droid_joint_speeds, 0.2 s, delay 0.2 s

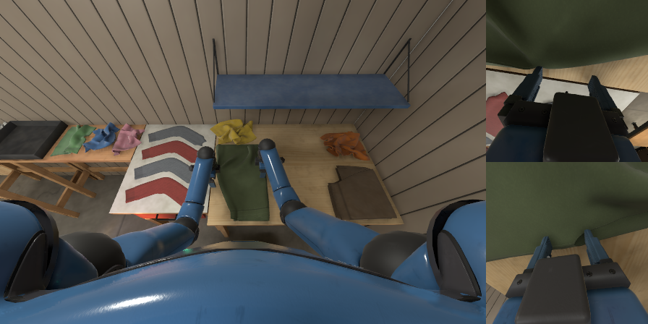R joints -13 21 72 0 -93 -77, 553 -110 20, 0 0 -100, 100 0 0, 66. L joints -7 12 86 0 -98 -83, 505 161 24, 0 0 -100, -100 0 0, 92. Torso joints 705. Base. Head 0 58. Camera 99 0 836, 53 0 -85, 0 -100 0

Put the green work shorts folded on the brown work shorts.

[0.00, 0.00, 0.01, 0.00, 0.00, 0.00, 0.30, 0.02, 0.14, -0.01, 0.01, -0.12, -0.02, 0.12, 0.000, 0.000, 0.000, 0.00, 0.00, 0.00]
